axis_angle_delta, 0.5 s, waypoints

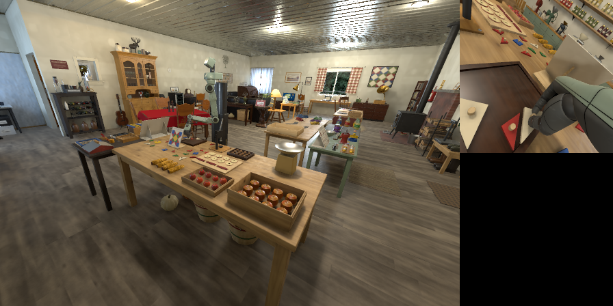R 365 -138 62, 0 -1 -100, 91 41 0, 0, tips 20 44 149, 22 71 150, 8 53 80, -13 50 71. Base. Camera 1854 1596 756, -76 -53 -38, -59 81 3

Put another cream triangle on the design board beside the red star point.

position: -0.3 0.0 -1.4; rotation: -0.14 -0.01 -0.99 0.2; thumb: 0.0 0.6 -0.1; index: 0.1 -0.5 -0.1; middle: 0.0 0.0 0.1; ring: 0.0 -0.1 0.1
base: 0.0 0.0 0.0
